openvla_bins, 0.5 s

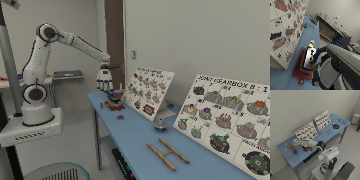R -199 36 1077, -1 98 22, 19 22 -96, 11, tips 15 42 155, 36 86 157, 9 63 99, -14 59 88, -30 57 79. Base. Camera 387, -1 -96 -26

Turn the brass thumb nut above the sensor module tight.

128 128 128 128 128 128 0 134 136 127 124 121 126 128 128 128 128 128 128 128 128 128 128 128 128
